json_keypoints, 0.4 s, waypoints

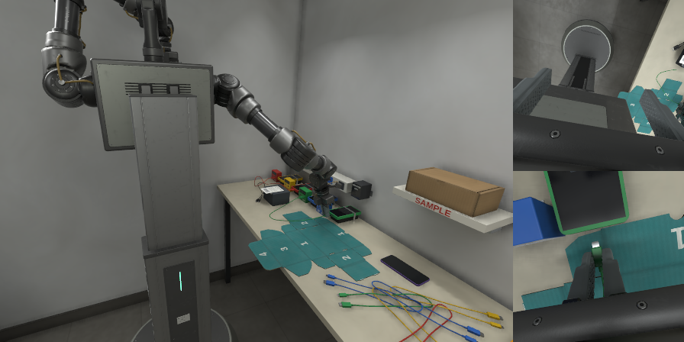R -68 -722 51, -1 -30 -95, -100 1 0, 11. L 260 -58 639, 0 0 -100, 0 -100 0, 110. Base. Camera -950 96 653, 85 -42 -32, -43 -90 3
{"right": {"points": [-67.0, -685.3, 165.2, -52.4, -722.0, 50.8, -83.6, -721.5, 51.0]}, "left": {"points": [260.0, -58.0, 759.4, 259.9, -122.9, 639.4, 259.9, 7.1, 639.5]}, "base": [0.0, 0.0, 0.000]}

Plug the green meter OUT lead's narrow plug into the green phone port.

{"right": {"points": [-70.3, -709.4, 161.3, -61.1, -747.9, 47.6, -81.1, -747.6, 47.6]}, "left": {"points": [260.3, -58.5, 759.3, 260.2, -123.4, 639.2, 260.2, 6.6, 639.3]}, "base": [-0.1, 0.0, 0.000]}
